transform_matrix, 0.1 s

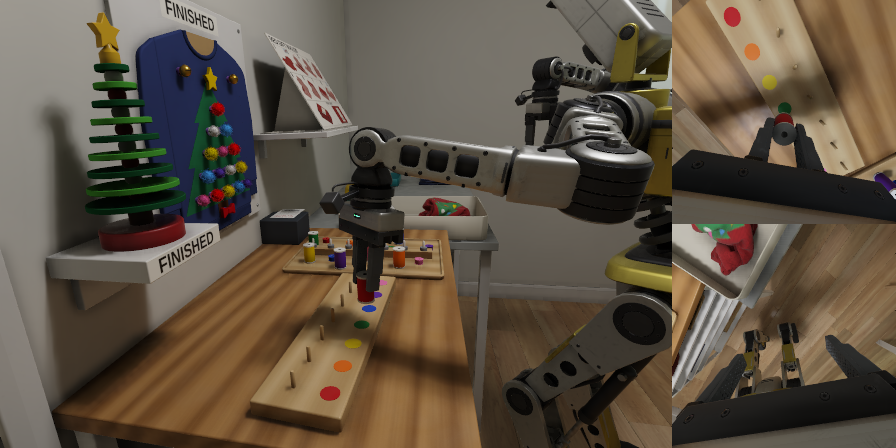R 306 -151 245, 0 0 -100, 0 -100 0, 110. L 166 633 101, 0 11 -99, 100 -8 0, 28. Base. Camera -279 989 356, 80 -54 -27, -58 -82 -5
right matrix: 1.000 0.000 0.001 0.306 0.000 -1.000 0.001 -0.151 0.001 -0.001 -1.000 0.245; gripper: 0.110
left matrix: 0.082 0.997 0.005 0.166 0.990 -0.082 0.115 0.633 0.115 -0.004 -0.993 0.101; gripper: 0.028
base: 0.000 0.000 0.000

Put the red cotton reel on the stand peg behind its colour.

right matrix: 1.000 0.000 0.000 0.306 0.000 -1.000 0.000 -0.151 0.000 0.000 -1.000 0.245
left matrix: 0.082 0.997 0.005 0.149 0.989 -0.082 0.121 0.684 0.121 -0.005 -0.993 0.101; gripper: 0.018
